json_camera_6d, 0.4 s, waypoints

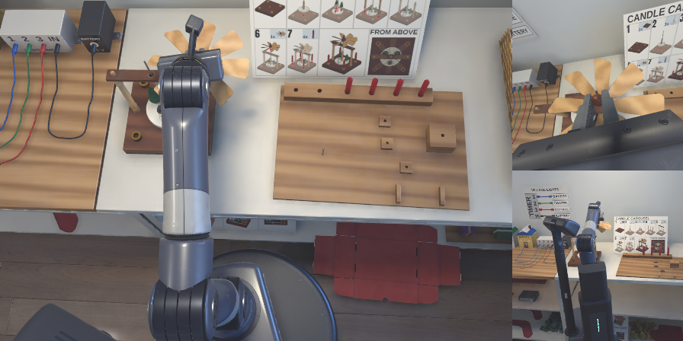R -119 -227 976, -3 -45 89, 99 -13 -3, 16. Base. Camera 1156, -7 -34 -94
{"arm": {"position": [-0.119, -0.227, 0.976], "rotation": [-0.133, -0.885, -0.447, 0.991, -0.133, -0.031], "gripper": 0.016}, "base": [0.000, 0.000, 0.000]}

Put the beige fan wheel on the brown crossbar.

{"arm": {"position": [-0.212, -0.252, 0.975], "rotation": [-0.173, -0.878, -0.447, 0.982, -0.189, -0.008], "gripper": 0.008}, "base": [0.000, 0.000, 0.000]}
